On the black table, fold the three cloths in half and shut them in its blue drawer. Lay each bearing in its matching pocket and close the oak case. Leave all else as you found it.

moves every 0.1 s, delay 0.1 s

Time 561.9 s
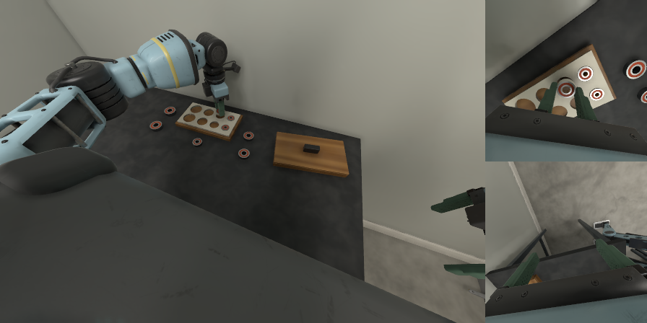C558 R602589257500600500460500408110e635526188 L478607375500600500541500409034e423551322 E523557

hold
hold
hold
L500501499
L501503499
L501504500
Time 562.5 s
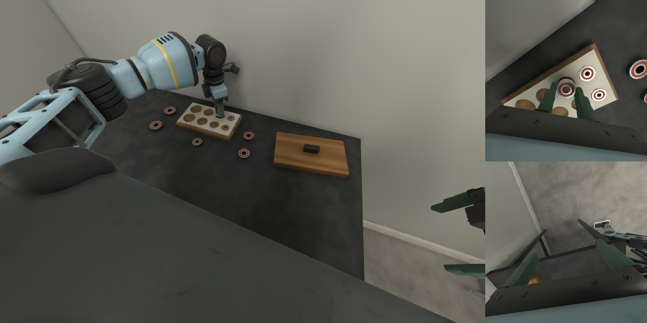C558 R602589257500600500460500408110e635526188 L478608375500600500541500409034e423551322 E523557

L500504500
L500504500
L500504500
L500504500
L500503500
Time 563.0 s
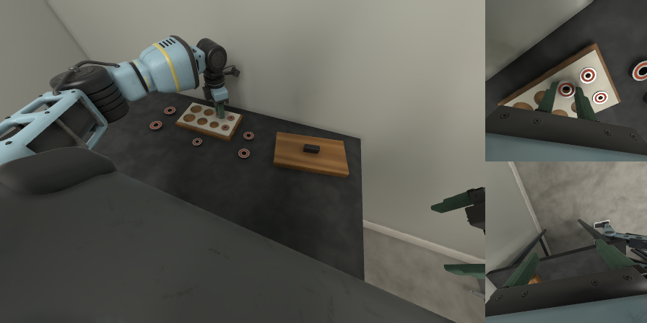C558 R602589257500600500460500408110e635526188 L478610375500600500541500409034e423552321 E523557

L500502500
L500502500
hold
hold
hold
L500500500500500500510
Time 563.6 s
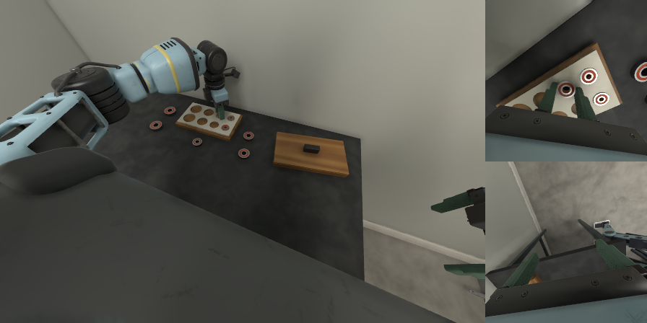C558 R602589257500600500460500408110e635526188 L478611376500600500541500409034e423553321 E523557

L500500500500500500506
hold
hold
hold
hold
L499496499
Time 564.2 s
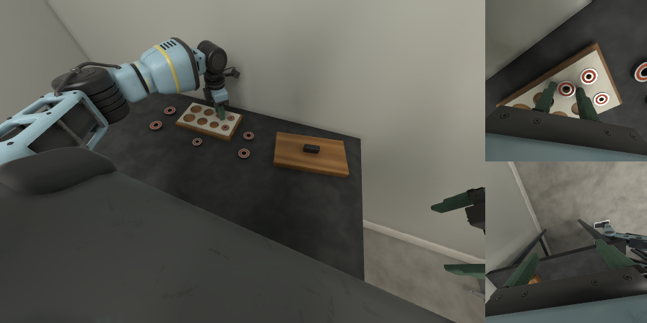C558 R602589257500600500460500408110e635526188 L478611376500600500541500409040e423553321 E523557

L499491499
L499489499
L499490497
L496493493
L492496487500500500503
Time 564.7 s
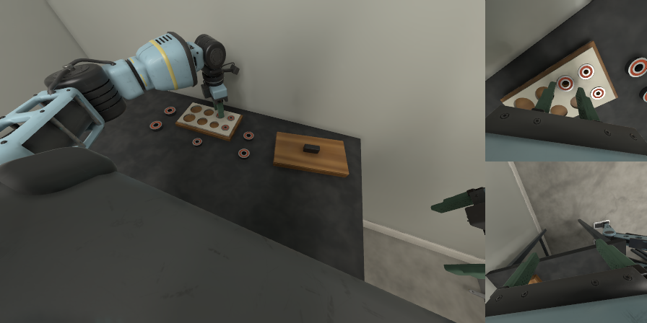C558 R602589257500600500460500408110e635526188 L477607374500600500541500409040e422551321 E523557

L486498478
L482499471e467497491
L479499466
L478498463
L478499464
